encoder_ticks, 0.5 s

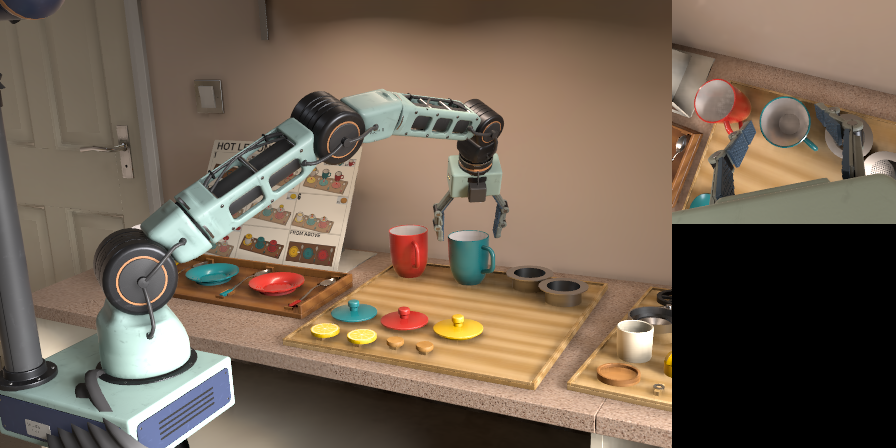R joints 37 57 24 48 5 60 -59, 741 -227 918, 42 26 -87, 51 -86 -1, 103. Torso joints 259. Base. Camera -829 -866 1411, 82 50 -27, 50 -86 -6
2463,2698,2323,2596,2109,2734,1381,103,259,0,0,2048

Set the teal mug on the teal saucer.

2468,2706,2323,2619,2110,2706,1371,103,259,0,0,2048
